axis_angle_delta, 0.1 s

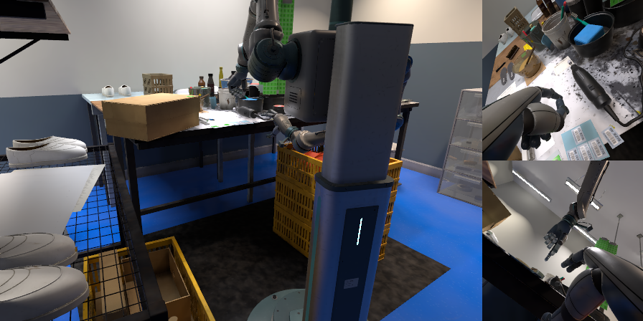R 484 60 799, 87 37 -34, 31 14 94, 82, tips 15 0 123, 24 97 121, 6 98 123, -8 31 78, -18 32 70. L 583 154 900, -23 -9 -97, -90 -36 25, 0, tips 33 -78 94, 29 -110 116, 6 -29 74, -8 -26 69, -19 -28 64. Camera -800 504 1083, 92 -23 -32, -24 -97 1

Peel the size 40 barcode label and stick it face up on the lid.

right position: 0.3 0.1 0.0; gripper: 8.2; thumb: 0.0 -0.1 -0.1; index: 0.0 0.0 0.0; middle: 0.0 -0.2 0.0; ring: 0.0 0.0 0.0; little: 0.0 0.1 0.1
left thumb: 0.0 -0.1 0.0; index: 0.0 0.0 0.0; middle: 0.0 0.1 0.0; ring: 0.0 0.0 -0.1; little: 0.1 -0.1 0.1
